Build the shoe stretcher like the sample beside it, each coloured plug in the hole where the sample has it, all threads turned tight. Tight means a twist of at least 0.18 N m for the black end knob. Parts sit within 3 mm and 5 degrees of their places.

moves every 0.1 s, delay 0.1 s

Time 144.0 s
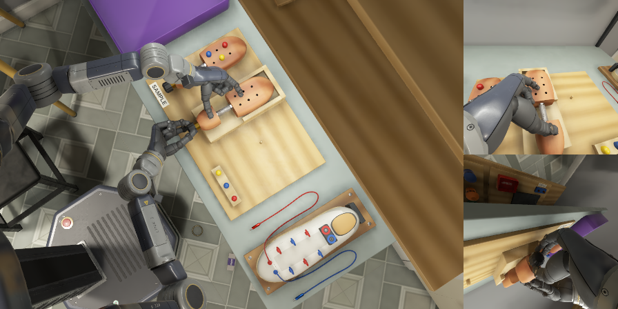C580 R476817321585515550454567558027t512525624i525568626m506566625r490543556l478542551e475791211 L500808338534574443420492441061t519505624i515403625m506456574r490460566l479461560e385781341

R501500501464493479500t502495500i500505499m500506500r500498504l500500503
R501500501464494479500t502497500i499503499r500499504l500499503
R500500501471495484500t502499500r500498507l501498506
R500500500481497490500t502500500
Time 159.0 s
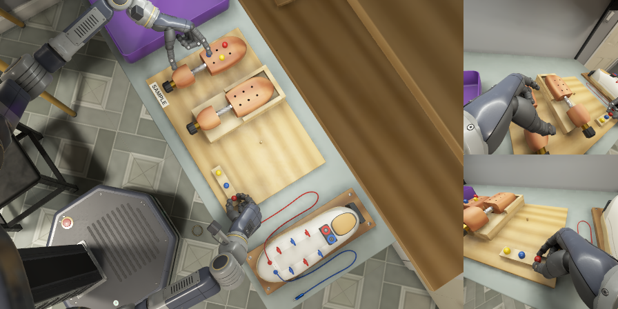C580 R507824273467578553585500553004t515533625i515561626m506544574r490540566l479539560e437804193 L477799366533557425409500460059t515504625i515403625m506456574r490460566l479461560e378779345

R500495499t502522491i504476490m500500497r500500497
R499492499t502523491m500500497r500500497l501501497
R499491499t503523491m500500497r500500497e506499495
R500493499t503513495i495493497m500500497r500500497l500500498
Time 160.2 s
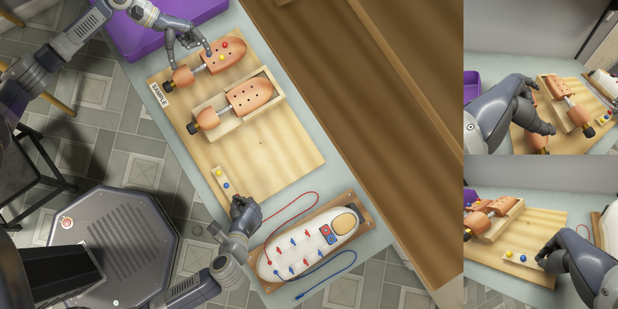C580 R507819273467578553585500553000t508544623i517550625m506544575r490540566l479539559e440804191 L477799366533557425409500460059t515504625i515403625m506456574r490460566l479461560e378779345

R500488500499487493500t504474500i499526500
R500489501498480491500t501484499i499516497
R500491501497474488500
R500492501497472486500i500502499
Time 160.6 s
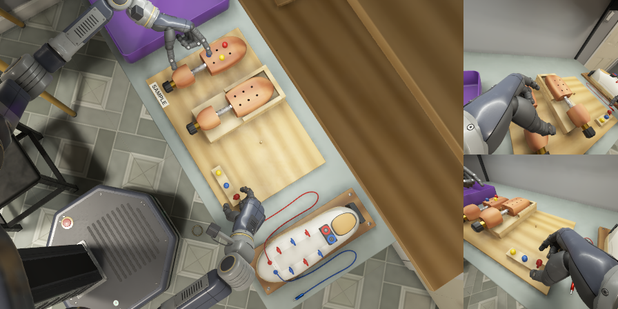C580 R507815273465584542569493572031t515515625i515578626m506544575r490540566l479539559e449802187 L477799366533557425409500460059t515504625i515403625m506456574r490460566l479461560e378779345

R500492502498471486500
R500492502498470486500
R500493502497470486500e540478497
R499494503497470486500
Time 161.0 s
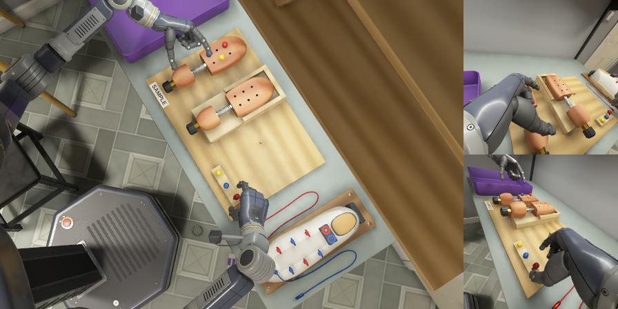C580 R508812274469592523527486595032t515514624i515579625m506544575r490540566l479539559e466795184 L477799366533557425409500460059t515504625i515403625m506456574r490460566l479461560e378779345

R500495503497471486500
R500497503497471486500
R499500502497470486500
R499502501497472487500
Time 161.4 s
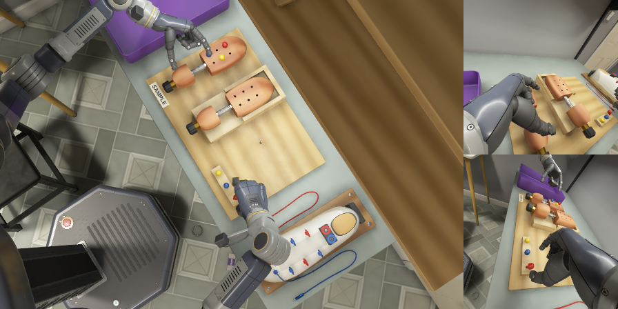C580 R509810275483598507480490597032t515514624i515579625m506544575r490540566l479539559e481785186 L477799366533557425409500460059t515504625i515403625m506456574r490460566l479461560e378779345

R499503501498475488500
R499503500499481490500
R498502499499488494500e508491504
R498501499499494497500
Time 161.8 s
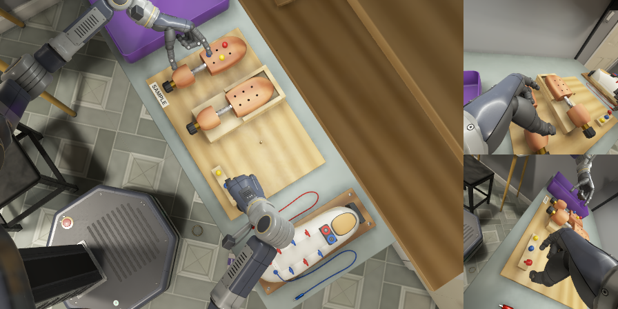C580 R509812275499600501447499585032t515514624i515579625m506544575r490540566l479539559e488779191 L477799366533557425409500460059t515504625i515403625m506456574r490460566l479461560e378779345

hold
hold
R500502499t501502500i500498500
R500504499t501506500i500495500
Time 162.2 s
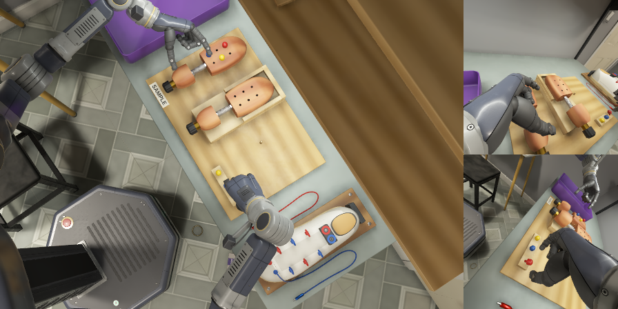C580 R509812275500600500445500583032t515514624i515579625m506544575r490540566l479539559e489778191 L477799366533557425408500460059t515504625i515403625m506456574r490460566l479461560e378779345

R499508500t500506500
R499511500t500505500i500495500
R500512500t500504500i500495500
R500512499t500504500i500495500
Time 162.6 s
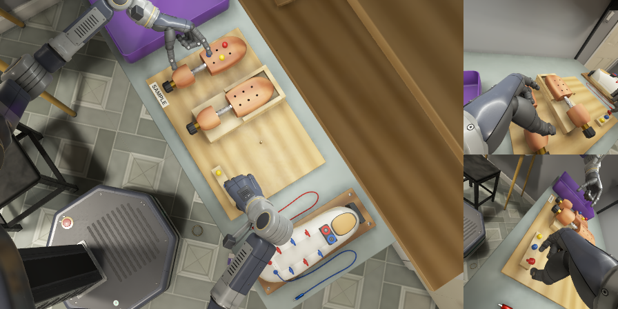C580 R509816275500600500445500583023t515520625i515573625m506544575r490540566l479539559e488779191 L477799366533557425409500460059t515504625i515403625m506456574r490460566l479461560e378779345

R499512499t500504500i500495500
R499511499t500504500i500495500
R500508499t500505500i500495500
R500505499t500505500i500495500
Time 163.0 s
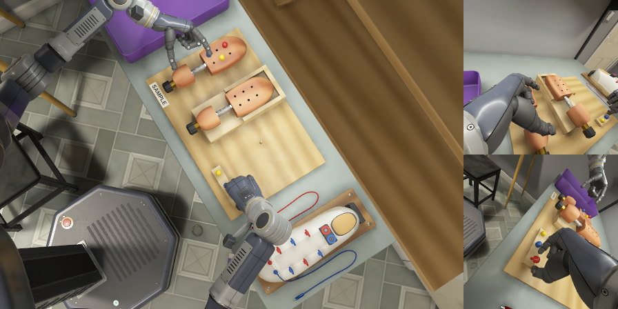C580 R509822275500600500445500583016t515525625i515567625m506544575r490540566l479539559e486781191 L477799366533557425409500460059t515504625i515403625m506456574r490460566l479461560e378779345

R499502500t500505500i500495500
Rt500505500i500495500
Rt499505500i500495500
Rt499505500i500495500
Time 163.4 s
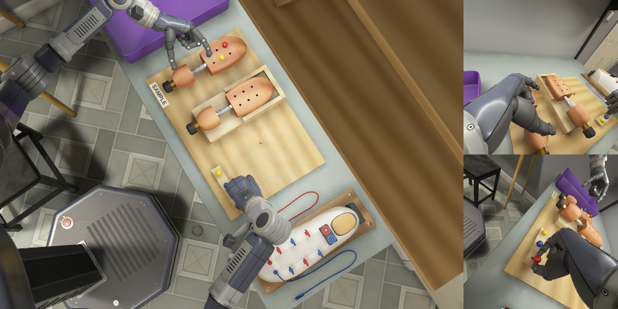C580 R509823276500600500445500583007t515531625i516561626m506544575r490540566l479539559e486781192 L477799366533557425409500460059t515504625i515403625m506456574r490460566l479461560e378779345

Rt500503500i500498500
Rt501509497i501491497m500500498r500500499
Rt502517494i503482493m500500497r500500497l500500498
Rt503524490i505476489m500500497
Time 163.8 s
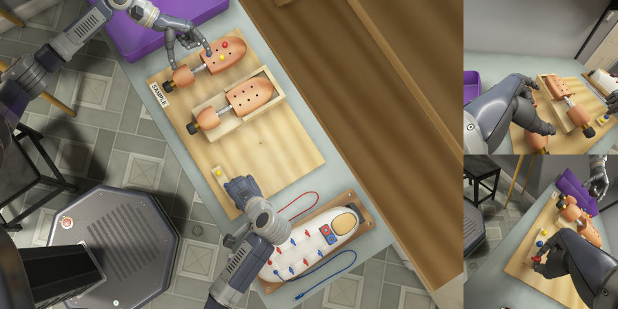C580 R509823276500600500445500583004t515533625i516559626m507544574r490540565l479539559e486781192 L477799366533557425409500460059t515504625i515403625m506456574r490460566l479461560e378779345

R500498499m500500497r500500497l501500497
R500495499t503524491i505476490m500500497r500500497
R499493499m500500497l501501497
R499492499m500500497r500500497
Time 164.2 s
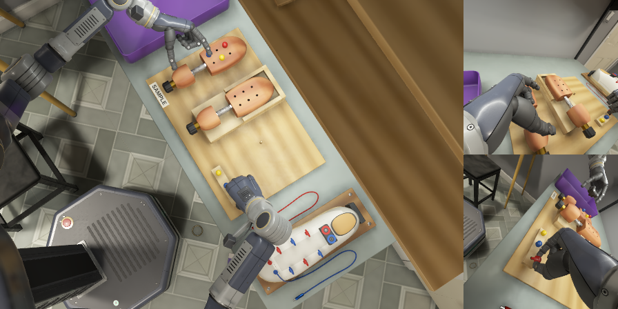C580 R509821276500600500445500583003t515534624i516558625m507544570r490540561l479539556e486781192 L477799366533557425409500460059t515504625i515403625m506456574r490460566l479461560e378779345

R499492499
R499493499m500500497r500501497l500500498
hold
Rm500500497l500500498
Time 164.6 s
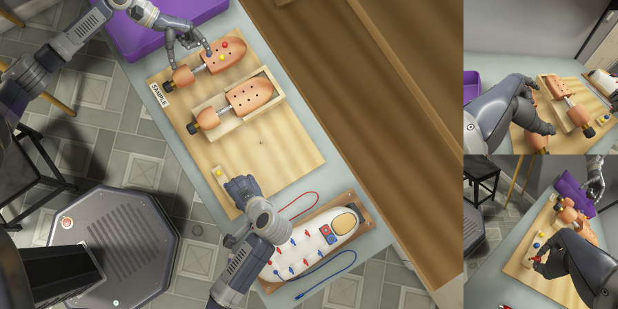C580 R509819275500600500445500583003t515534624i516558625m507544567r491541558l479540553e487780191 L477799366533557425408500460059t515504625i515403625m506456574r490460566l479461560e378779345

Rm500500497r499501498l500501499
hold
R500498500
R500495505502500499500m500501499r500502499l500501499
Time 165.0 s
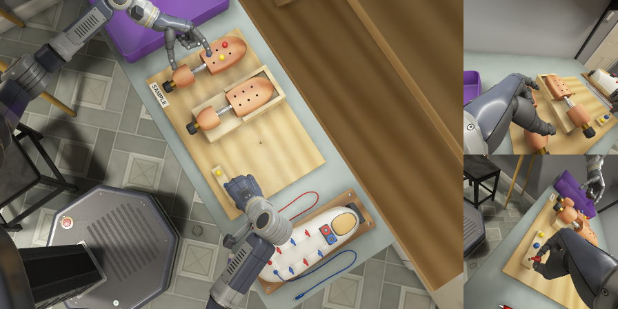C580 R509819275500600500445500583003t515534624i516558625m507544564r490542557l479541552e487780191 L477799366533557425409500460059t515504625i515403625m506456574r490460566l479461560e378779345

R501492513503500497500
R502486526505499493500
R503482537508498490500e511490517
R504482545510497488500
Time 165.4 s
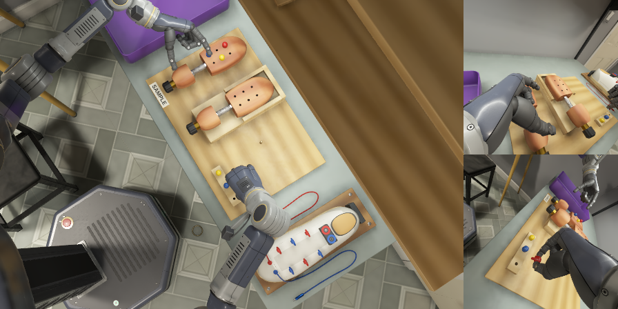C580 R510814285507600506444499583003t515534624i516558625m507545563r490543556l478542551e489779194 L477799366533557425409500460059t515504625i515403625m506456574r490460566l479461560e378779345

R505483550510497488500
R505485553510498487500
R505487553511498487500
R505488553511497487500
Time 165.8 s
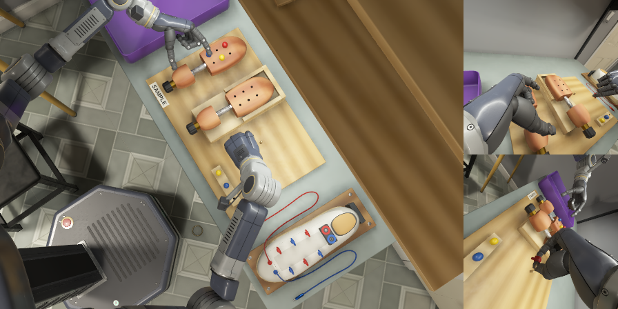C580 R513807308525595521440498580003t515534624i516558625m507545563r490543556l478542551e492774206 L477799366533557425409500460059t515504625i515403625m506456574r490460566l479461560e378779345

R505490553511497487500e501489533
R506493553511498487500e499489534
R506496552511498487500e495491535
R505500548510497488500
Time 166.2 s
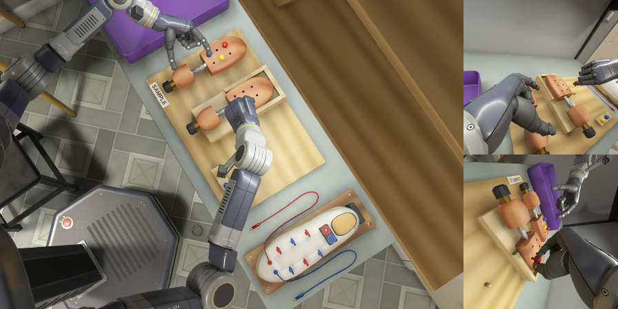C580 R516803333541584536436497577003t515534624i516558625m507545563r490543556l478542551e493770220 L477799366533557425409500460059t515504625i515403625m506456574r490460566l479461560e377779345

R504504540509498489500
R503506527506499492500
R502505514504499495500
R501503505
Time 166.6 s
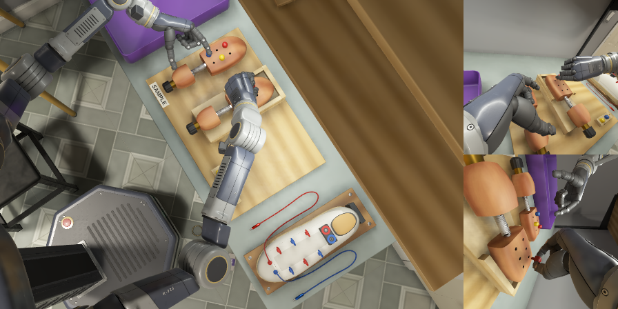C580 R518804349550573546434498575003t515534624i516558625m507545563r490543556l478542551e489767233 L477799366533557425409500460059t515504625i515403625m506456574r490460566l479461560e377779345

hold
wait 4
R499499498
hold
hold
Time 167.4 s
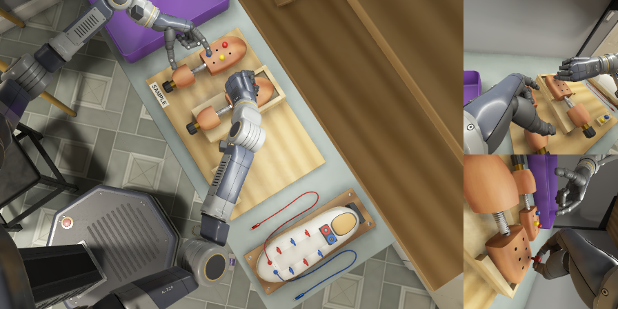C580 R518805350551572547434498575003t515534624i516558625m507545563r490543556l478542551e488768235 L477799366533557425409500460059t515504625i515403625m506456574r490460566l479461560e377779345

R499499497501500500500
R499500497
R499501497501500499500
R499502498
R499503498
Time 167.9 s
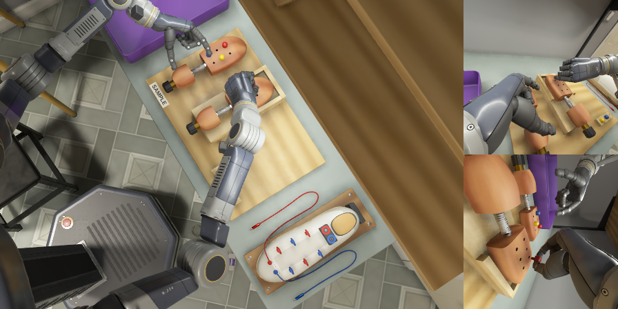C580 R518805350551571548433498575003t515534624i516558625m507545563r490543556l478542551e488769234 L477799366533557425409500460059t515504625i515403625m506456574r490460566l479461560e377779345

R499503499
R499504499
R498505499
R498506498
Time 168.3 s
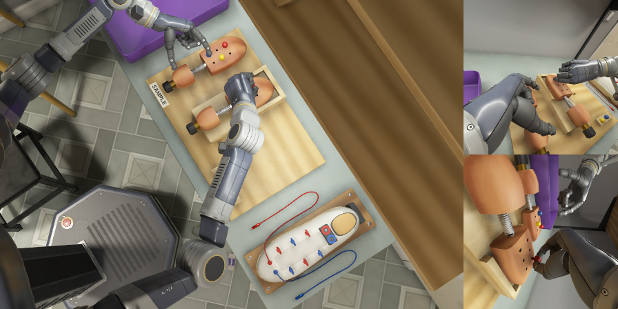C580 R518807350551571548434498575003t515534624i516558625m507545563r490543556l478542551e487769234 L477799366533557425409500460059t515504625i515403625m506456574r490460566l479461560e377779345

R498508498
R498509498t506524491
R499509498
R499509497t509523491
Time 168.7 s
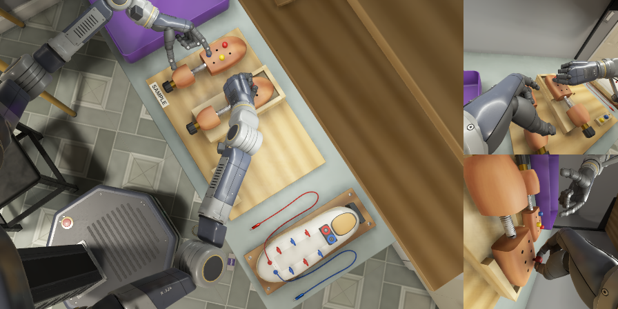C580 R517808350552570549434497575003t511534624i516559626m507545563r490543556l478542551e486770234 L477799366533557425408500460059t515504625i515403625m506456574r490460566l479461560e378779345

R499509497499500501500
hold
Rt511523491
hold
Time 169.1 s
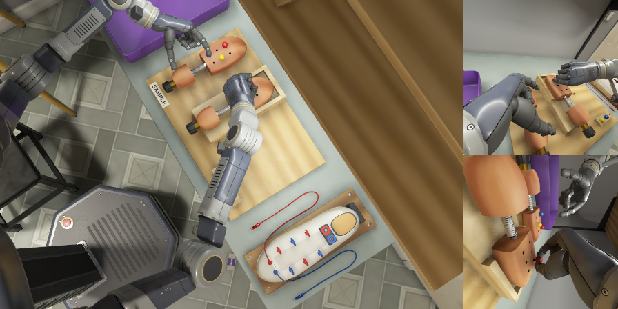C580 R517808350552570549434497575002t511535624i516559626m507545563r490543556l478542551e486770234 L477799366533557425408500460059t515504625i515403625m506456574r490460566l479461560e378779345

R499509497
R499510497
R498512497
R498513496
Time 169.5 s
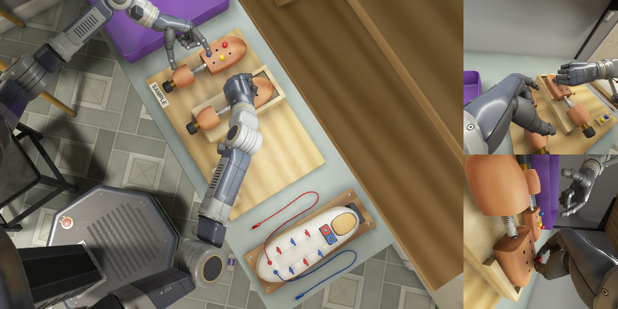C580 R518808350552570549434497575002t512535624i516559626m507545563r490543556l478542551e486771234 L477799366533557425409500460059t515504625i515403625m506456574r490460566l479461560e378779345

hold
Rt512523491i505477490
hold
hold
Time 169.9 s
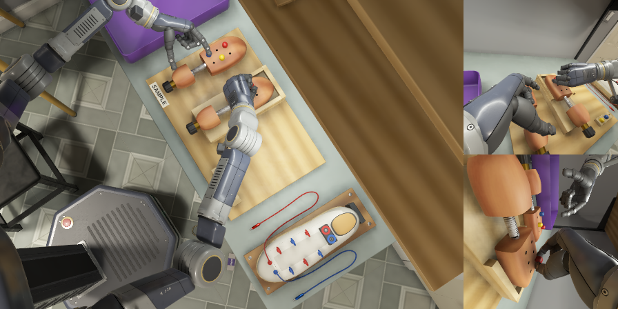C580 R517809350552570549434497575002t511535624i516559626m507545563r490543556l478542551e486771234 L477799366533557425409500460059t515504625i515403625m506456574r490460566l479461560e378779345

R500504498t506512497i502488496
R501497499t499500500i500499500
R501492499t499499500i500501500
R500488498t499498500i500503500
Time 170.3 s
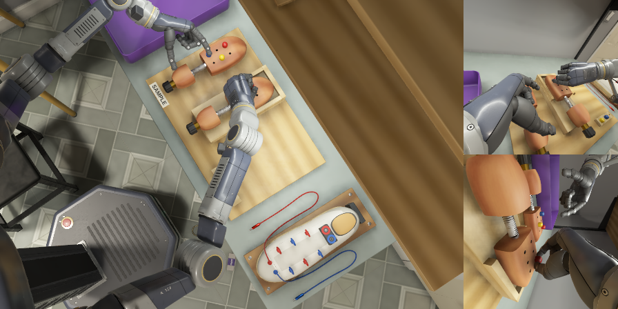C580 R518809350551571548434497575004t512533624i516559626m507545563r490543556l478542551e486770234 L477799366533557425409500460059t515504625i515403625m506456574r490460566l479461560e378779345

R499488496501502501500t499497499i499504499
R498493493501504504500t501493500i499508500m500500502r500499502l500499501
R497494489501506508500t502485500i499515500m500498506r500496504l501497503
R496494485502509511500t503485500i500515500m500499504r500499505l501498505e505504486
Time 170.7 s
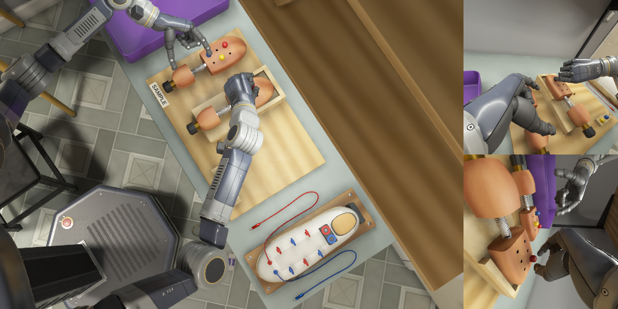C580 R518805349551572547436495577010t512530624i515564625m507545563r490543556l478541551e487770232 L477799366533557425409500460059t515504625i515403625m506456574r490460566l479461560e377779345

R496495480502511513500t502489500m499499507r500499503
R496495477502512514500m499500506r500501504l500500502
R495497475502513516500r500501503l500500502
R495499474502514517500t501499500m500500503r500501503
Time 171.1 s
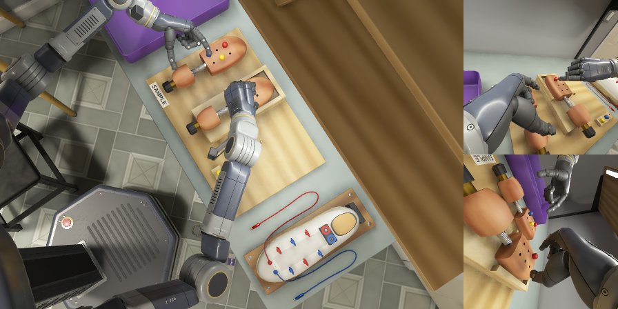C580 R516803341543580542451482585031t514515624i515579625m506543571r490541561l479539556e489774224 L477799366533557425408500460059t515504625i515403625m506456574r490460566l479461560e377779345

R495500473502515518500r500500502l500500502
R495500471503516519500l500500502
R494501468503517520500r500499501
R494502465503519522500r500499501l501500502
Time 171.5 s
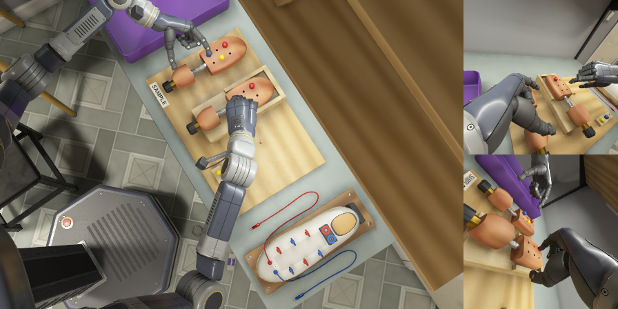C580 R513804329529588537479469593032t515514624i515579625m506543574r490541564l478539558e485782214 L477799366533557425408500460059t515504625i515403625m506456574r490460566l479461560e377779345

R494504463503520524500
R493505461503521526500r500499501
R493506458503523527500
R493507455503524529500
